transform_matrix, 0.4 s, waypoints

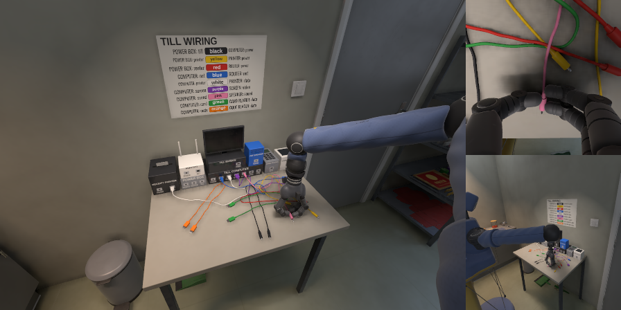R 621 -452 805, -13 1 -99, -10 -100 0, 3, tips 0 -14 158, 15 11 160, -15 13 160. Base. Head -17 32. Camera 141 -34 1500, 81 -24 -54, -29 -96 0
matrix: 0.987 -0.095 -0.132 0.621 -0.094 -0.995 0.013 -0.452 -0.133 0.000 -0.991 0.805; gripper: 0.003; thumb: 0.000 -0.014 0.158; index: 0.015 0.011 0.160; middle: -0.015 0.013 0.160
base: 0.000 0.000 0.000
head: -0.296 0.561

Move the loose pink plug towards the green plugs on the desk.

matrix: 0.987 -0.093 -0.132 0.621 -0.092 -0.996 0.014 -0.451 -0.133 -0.002 -0.991 0.808; gripper: 0.000; thumb: 0.000 -0.009 0.156; index: 0.015 0.006 0.158; middle: -0.015 0.008 0.158
base: 0.000 0.000 0.001
